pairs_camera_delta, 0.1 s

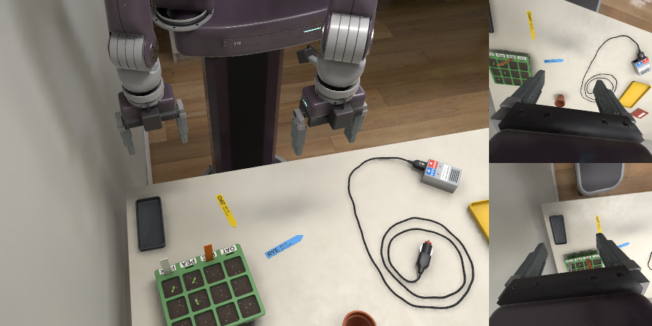R -173 -45 859, 0 60 80, 96 -23 17, 94. L 146 -43 793, 1 60 80, 96 -23 17, 94. Camera 889, 0 -61 -80

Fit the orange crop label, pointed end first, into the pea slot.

R: grip=-40
